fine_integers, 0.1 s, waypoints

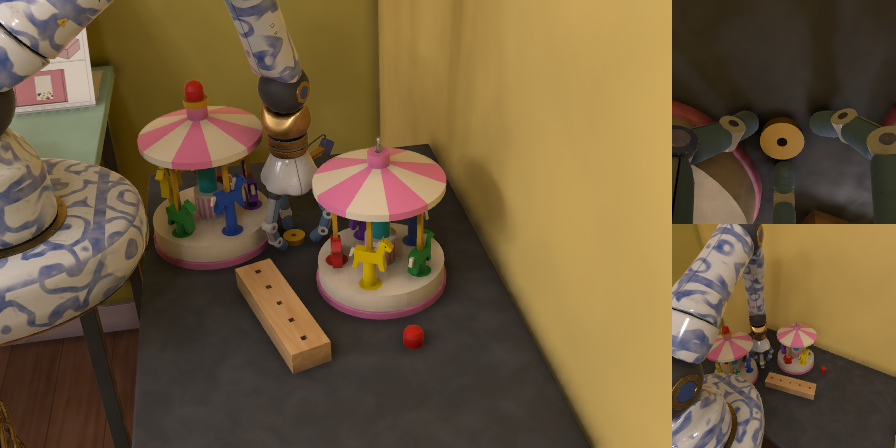R 441 176 15, -1 1 -100, 22 -98 -1, 46, tips 0 -31 147, 27 16 146, -27 15 146. Base. Camera 339 -945 759, 12 83 -55, 98 -18 -4
44080,17575,1477,-31133,-3428,104,4610,0,-3102,14682,2710,1585,14631,-2663,1535,14641,0,0,0

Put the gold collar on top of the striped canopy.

44062,17545,1355,-31108,-3421,319,4116,0,-2602,14682,2411,1389,14632,-2262,1339,14642,20,17,1
